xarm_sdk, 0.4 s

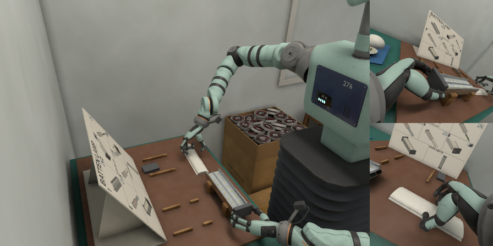R 428 -278 859, -2 41 -91, 100 0 -2, 31, tips 13 9 91, 13 70 92, 5 37 62. L 403 74 876, 6 -97 -25, -100 -5 -2, 54, tips 14 -7 104, 17 -73 105, 4 -73 105. Base. Camera 768 602 1532, -28 -82 -49, -95 32 0
right.set_servo_cartesian([427.9, -277.5, 858.6, -178.6, -24.0, 89.2])
right.set_gripper_position(329)
right.move_thumb(13.1, 9.3, 90.8)
right.move_index(12.8, 69.7, 91.6)
right.move_middle(5.4, 36.6, 62.4)
left.set_servo_cartesian([403.1, 73.5, 875.8, -174.9, -75.6, -92.0])
left.set_gripper_position(568)
left.move_thumb(13.5, -6.6, 104.5)
left.move_index(16.9, -72.9, 105.3)
left.move_middle(4.3, -73.2, 104.9)
base.move(0.0, 0.0, 0.0)

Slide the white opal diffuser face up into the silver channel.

right.set_servo_cartesian([428.1, -277.6, 851.2, -178.5, -24.0, 89.1])
right.set_gripper_position(330)
right.move_thumb(13.0, 9.0, 90.6)
right.move_index(12.9, 69.7, 91.7)
right.move_middle(5.4, 36.9, 61.7)
left.set_servo_cartesian([403.1, 73.3, 875.7, -175.1, -75.6, -91.9])
left.set_gripper_position(405)
left.move_thumb(14.4, -38.4, 97.7)
left.move_index(16.2, -52.7, 103.1)
left.move_middle(4.4, -61.0, 103.0)
base.move(0.0, -0.1, 0.0)
